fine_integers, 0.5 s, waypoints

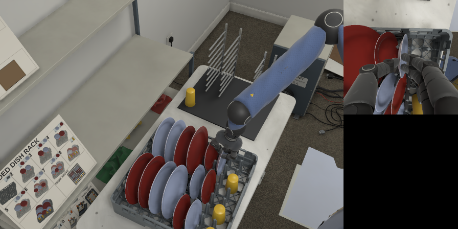R 673 87 909, 24 -5 -97, -80 -58 -17, 1, tips 0 -14 176, 15 9 178, -15 10 178. Base. Camera -47 712 2219, 59 -30 -75, -47 -88 -1
67253,8685,90887,-27065,14149,-3675,119,0,-1430,17599,1517,890,17782,-1517,987,17795,0,0,0

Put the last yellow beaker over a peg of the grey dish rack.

66506,8757,95478,-27076,14144,-3679,3097,0,-2796,17607,1517,2600,17780,-1517,2647,17755,8,2,3
